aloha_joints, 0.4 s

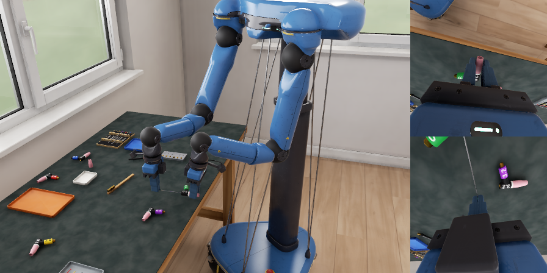R joints -24 32 70 0 -102 -109, 574 2 68, 0 -1 -100, 73 68 0, 1. L joints -11 4 110 5 -107 -34, 465 119 68, 11 -11 -99, 73 68 0, 18. Torso joints 690. Base. Camera 1024 1186 897, -45 -78 -44, -86 51 -3
[-0.197, 0.071, 1.917, 0.093, -1.860, -0.592, 0.19, -0.419, 0.551, 1.222, -0.006, -1.775, -1.906, 0.01, 0.690, 0.000, 0.000, 0.000]

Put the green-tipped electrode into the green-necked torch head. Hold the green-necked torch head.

[-0.196, 0.071, 1.918, 0.094, -1.860, -0.592, 0.00, -0.480, 0.520, 1.275, -0.005, -1.798, -1.852, 0.00, 0.690, 0.000, 0.000, 0.000]
